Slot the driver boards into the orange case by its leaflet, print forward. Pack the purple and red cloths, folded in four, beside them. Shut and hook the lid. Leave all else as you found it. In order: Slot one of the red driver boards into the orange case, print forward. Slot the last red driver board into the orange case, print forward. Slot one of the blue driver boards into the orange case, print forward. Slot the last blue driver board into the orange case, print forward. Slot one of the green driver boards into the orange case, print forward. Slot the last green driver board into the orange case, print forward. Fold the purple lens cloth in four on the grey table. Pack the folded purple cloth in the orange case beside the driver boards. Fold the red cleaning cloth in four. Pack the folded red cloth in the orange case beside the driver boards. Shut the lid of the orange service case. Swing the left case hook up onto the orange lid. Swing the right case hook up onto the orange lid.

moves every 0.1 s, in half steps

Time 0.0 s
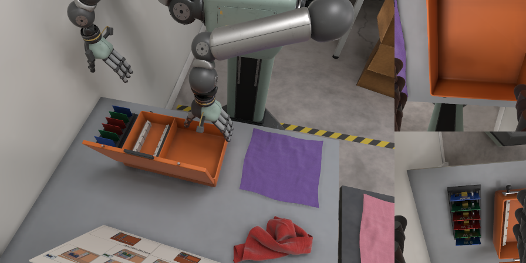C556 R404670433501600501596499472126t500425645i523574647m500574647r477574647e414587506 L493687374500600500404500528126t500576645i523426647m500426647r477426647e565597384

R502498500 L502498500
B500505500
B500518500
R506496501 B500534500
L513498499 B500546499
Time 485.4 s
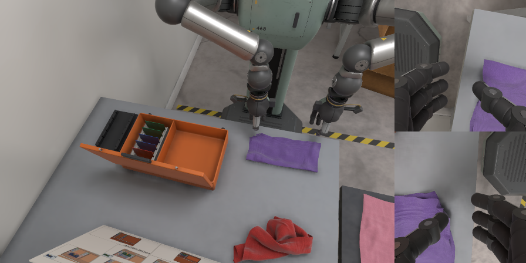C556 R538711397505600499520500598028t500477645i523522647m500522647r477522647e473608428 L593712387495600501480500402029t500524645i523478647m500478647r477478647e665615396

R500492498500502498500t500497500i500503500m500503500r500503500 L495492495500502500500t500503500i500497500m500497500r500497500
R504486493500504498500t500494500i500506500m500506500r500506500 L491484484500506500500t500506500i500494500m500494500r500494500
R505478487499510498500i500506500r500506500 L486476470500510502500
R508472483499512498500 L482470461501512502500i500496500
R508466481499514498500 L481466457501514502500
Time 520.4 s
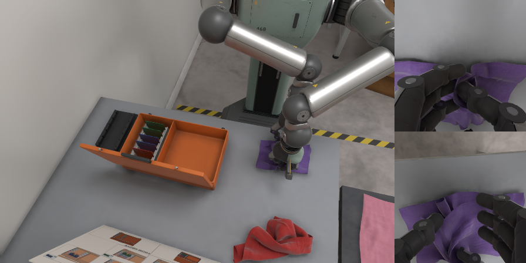C556 R563715379498600495596500473039t500471645i523527647m500528647r477529647e503618417 L556717355503599514402500522000t500505642i523497644m500488647r477496644e614620382

R497512493500506500500t500501500i500499500m500498500r500498500 L500500502507500497500
R499514496500506500500m500499500 L500498502509500498500
R499516496i500501500 L500498502509500498500
R499516498500504500500 L498500501506500499500
R498512500 L500500502504500499500
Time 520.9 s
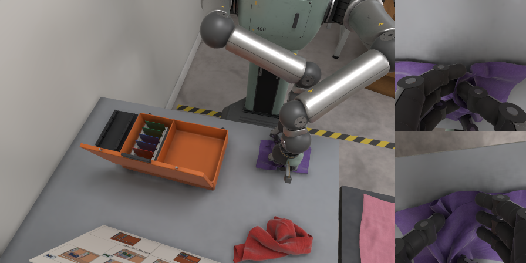C556 R562719377498600495595500469036t500473645i523526647m500526647r477527646e504621415 L556717355504598521402500522000t500505642i523497644m500488647r477496644e610621382

R498506500 L501500502504500499500
R500504502
L500498502
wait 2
R500500502
R500502502
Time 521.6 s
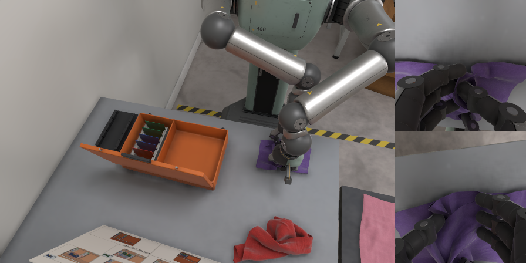C556 R562720377498600495595500469036t500472645i523526647m500526647r477527646e504622415 L556717355505597522402500522000t500505642i523497644m500488647r477496644e609622382

R500502502
hold
hold
R498502501i500501500
R500504502
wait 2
R499504504496500501500i500502501
R499502504491500502500
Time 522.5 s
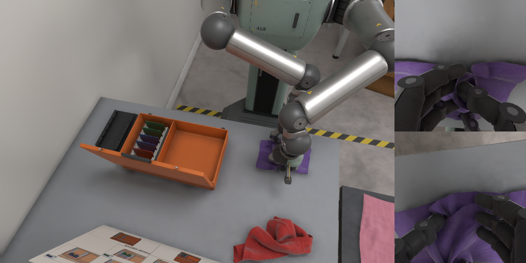C556 R563720377498600494595500469037t500472645i523526646m500526647r477527646e504622415 L556717355505597522402500522000t500505642i523497644m500488647r477496644e609622382

hold
R500504502496500501500
hold
Ri500503502
R498504501t500501500i500501501m500498500r500499500
Rt500503500
Rt500508498i500498500m500496499r500496499
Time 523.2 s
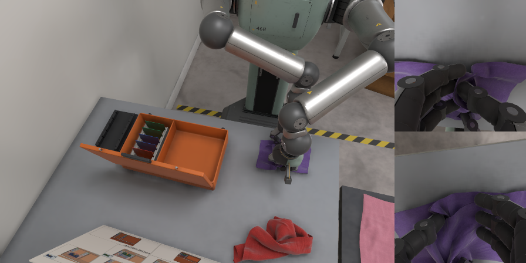C556 R563720377498600491595499469035t500472645i523525646m500525647r477526646e503622415 L556717355505597522402500522000t500505642i523497644m500488647r477496644e609622382

Rt500512496i500495499m500494498r500494498
Rt500512496i500494499m500494498r500493498
Rt500509497i500493499m500495499
Rt500506499m500496500r500496500
Rt500504500i500494500m500496500r500497500
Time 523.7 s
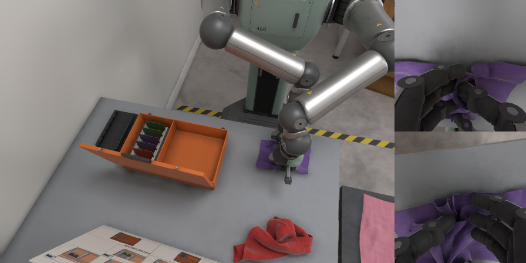C556 R563720377498600491595499469015t500485641i523521645m500518645r477519644e503622415 L556717355505597522402500522000t500505642i523497644m500488647r477496644e609622382

Rt500503500i500494500r500497500
Rt500503500i500494500m500497500r500496500
Rt500503500i500494500m500497500
Rt500503500i500495500m500497500r500497500
Rt500503500i500495500m500497500r500497500
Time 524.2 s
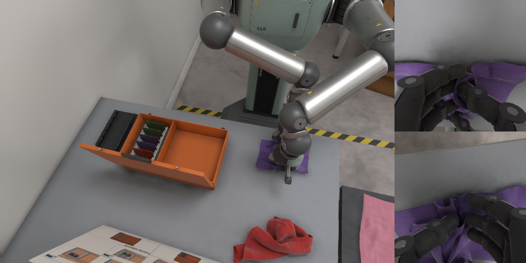C556 R563720377498600491595499469006t500490641i523516645m500513645r477514645e503622415 L556717355505597522402500522000t500505642i523497644m500488647r477496644e609622382

Rt500504500i500495500m500497500r500497500
Ri500495500m500497500r500497500
Ri500495500m500497500r500497500
hold
R497502503500500502500t500498501i500498500m500499500r500500501
Rt500497502i500499501m500500501
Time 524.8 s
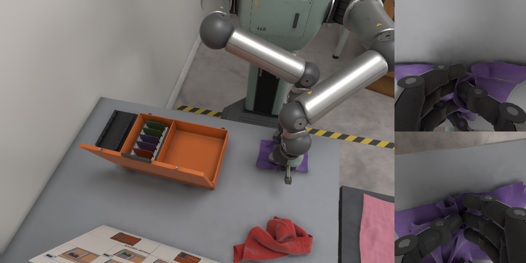C556 R563720377498600491595499469000t500492641i523512645m500510645r477510645e503622415 L556717355505597522402500522000t500505642i523497644m500488647r477496644e609622382

Rt500496502i500500501m500501501r500501501
Rt500496502r500501501
hold
Ri500500501
Rt500501500i500499501m500499500r500499500
Rt500505498i500497500m500498499r500497499
Rt500508497i500495499m500496498r500495498
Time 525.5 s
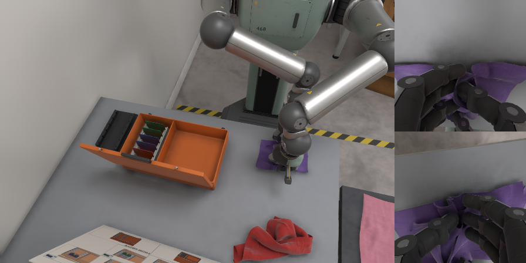C556 R563720377498600491595499469003t500489643i523512645m500510646r477511646e503622415 L556717355505597522402500522000t500505642i523497644m500488647r477496644e609622382

Rt500509496i500494499m500495498r500495498
hold
hold
Rm500495499r500498500
Rt500506498
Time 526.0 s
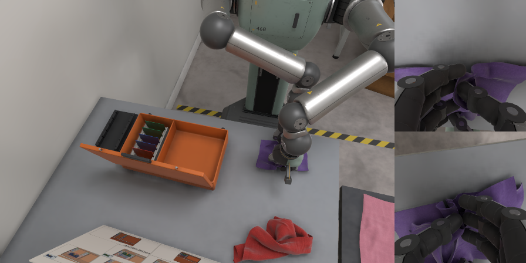C556 R563720377498600491595499469000t500494642i523507644m500510646r477506645e504622415 L556717355505597522402500522000t500505642i523497644m500488647r477496644e609622382

Ri500498500
Ri500497500m500494498
Rt500506498m500493498r500498500
Rr500498499
Ri500497499m500492497
Rt500507497r500498499
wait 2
R497498503i500499500
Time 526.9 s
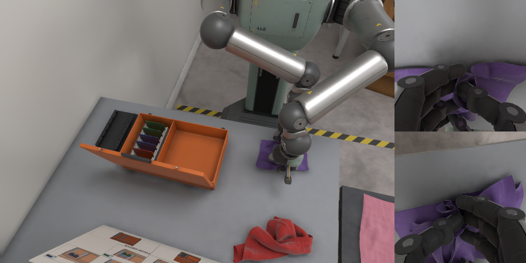C556 R563720377498600491595499469000t500495642i523504644m500511647r477505644e504622415 L556717355505597522402500522000t500505642i523497644m500488647r477496644e609622382

R497494503m500491497 L500496502498500500500
R500488502500498500500 L500492502e495490503
R499484504i500499500 L499490504498500500500e497484505
R501482504500498500500r500498500 L499490504498500501500e497484505
R499482504502498500500 L499490504496500501500e499488504
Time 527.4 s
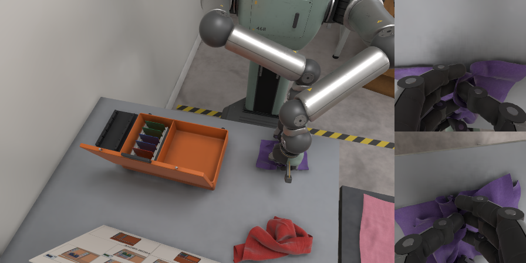C556 R562718377497600491595500470000t500495642i523503644m500511647r477504644e503620416 L556716355505598521402500522000t500505642i523497644m500488647r477496644e609618383

R499480504 L500490502
R499482504500498500500t500507497m500490497 L501490502
R499486504 L501492502498500500500
R500490502500498500500i500499500 L500494502
R500494502 L500496502
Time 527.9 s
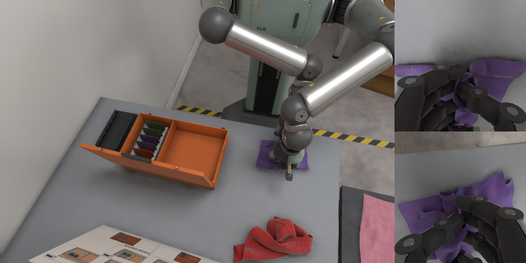C556 R563714377497600491596500471000t500495643i523503644m500511647r477503644e503618416 L556714355504598519402500522000t500505642i523497644m500488647r477496644e610617383

Rr500499499
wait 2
Rr500499500
hold
Rt500505498i500501501m500492497r500501501
Rt500497500i500507502m500498498r500507502
Rt500490502i500511502m500503499r500511502
Rt500488502i500511502m500504499r500511502
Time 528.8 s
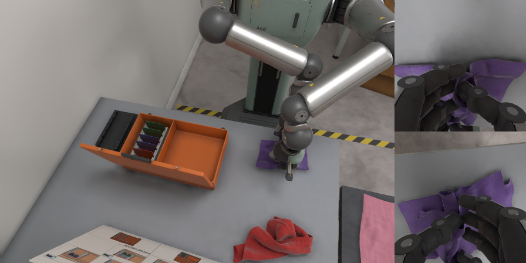C556 R563714377497600492596500472003t500491643i523510646m500511646r477510646e503618416 L556714355504598519402500522000t500505642i523497644m500488647r477496644e610616383

Rm500505500
hold
hold
Ri500501500r500501500
Rt500496500i500504500m500504500r500504500
Rt500493500i500508500m500507500r500507500
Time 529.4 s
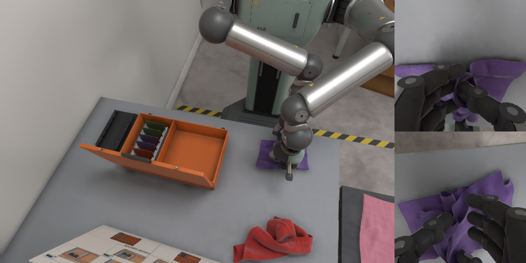C556 R563714377497600492596500472018t500482645i523516647m500517646r477516647e503618416 L556714355504598519402500522000t500505642i523497644m500488647r477496644e610616383

Ri500507500
hold
Rr500502500
hold
Rt500496500i500504500m500504500r500504500
Rt500494500i500506500m500506500r500506500
